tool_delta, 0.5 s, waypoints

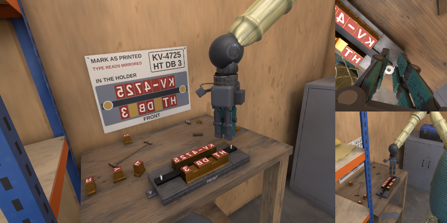R 151 237 459, -1 100 0, 62 0 79, 18. Base. Camera 316, -4 32 95, 99 11 0

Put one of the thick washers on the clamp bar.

R488496508500499505493
